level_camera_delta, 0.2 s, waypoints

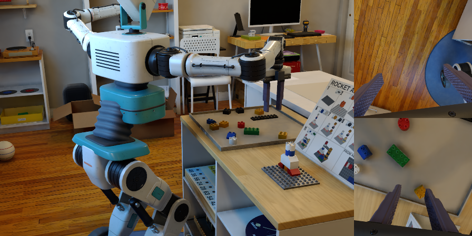R 376 509 1633, -1 100 -1, 91 1 41, 50. L -281 402 2291, 0 100 0, 67 0 -74, 128. Base. Camera 640, -1 32 95, 100 3 0

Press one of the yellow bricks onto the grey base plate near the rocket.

R502508566501495499500 L500500500 B500500500
